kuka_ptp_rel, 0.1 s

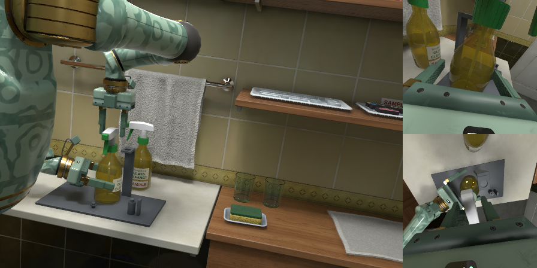R joints 88 12 -103 84 -120 90 27, 456 -26 1073, 1 -1 -100, 32 -95 1, 50. L joints 16 11 -44 67 135 -23 71, 461 -33 926, 56 -81 -19, -82 -57 1, 110. Torso joints 501. Base. Camera -447 -712 1369, 89 40 -24, 43 -89 13

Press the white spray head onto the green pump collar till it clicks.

R: PTP_REL {A1 0.22, A2 0.02, A3 0.06, A4 0.09, A5 0.11, A6 0.18, A7 -0.05}
L: PTP_REL {A1 -0.16, A2 0.29, A3 -0.03, A4 0.39, A5 -0.01, A6 0.07, A7 0.10}
